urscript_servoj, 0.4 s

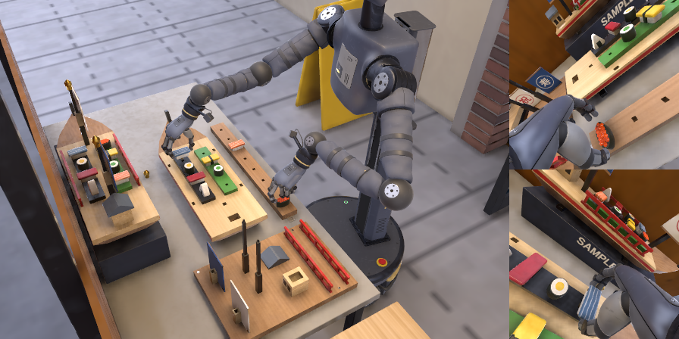R joints 56 5 -43 61 25 -69 23, 708 -41 112, 0 0 -100, 98 22 0, 57, tips 15 9 124, 24 81 125, 7 81 125, -10 43 56, -22 42 51. L joints 25 55 -59 133 12 -87 80, 406 214 49, 0 0 -100, -97 -22 0, 58, tips 15 -10 125, 24 -84 126, 6 -84 125, -10 -40 66, -21 -39 59. Torso joints 725. Base. Camera 803 1298 1205, -20 -72 -67, -96 28 -1
servoj([0.9787, 0.0913, -0.7477, 1.0709, 0.4283, -1.2126, 0.3943]) # right
rq_move(104) # right
set_thumb([0.015, 0.009, 0.124]) # right
set_index([0.024, 0.081, 0.125]) # right
set_middle([0.007, 0.081, 0.125]) # right
set_ring([-0.010, 0.043, 0.056]) # right
set_little([-0.022, 0.042, 0.051]) # right
servoj([0.4416, 0.9565, -1.0311, 2.3237, 0.2108, -1.5109, 1.3989]) # left
rq_move(100) # left
set_thumb([0.015, -0.010, 0.125]) # left
set_index([0.024, -0.084, 0.126]) # left
set_middle([0.006, -0.084, 0.125]) # left
set_ring([-0.010, -0.040, 0.066]) # left
set_little([-0.021, -0.039, 0.059]) # left
set_torso([0.725])
set_base([0.000, 0.000, 0.0000])

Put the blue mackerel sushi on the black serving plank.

servoj([0.9741, 0.0912, -0.7498, 1.0691, 0.4302, -1.2041, 0.3871]) # right
rq_move(142) # right
set_thumb([0.016, 0.027, 0.123]) # right
set_index([0.023, 0.073, 0.124]) # right
set_middle([0.006, 0.071, 0.123]) # right
set_ring([-0.010, 0.043, 0.055]) # right
set_little([-0.021, 0.041, 0.051]) # right
set_ring([-0.010, -0.040, 0.065]) # left
set_little([-0.021, -0.039, 0.060]) # left
set_base([0.000, 0.000, 0.0002])
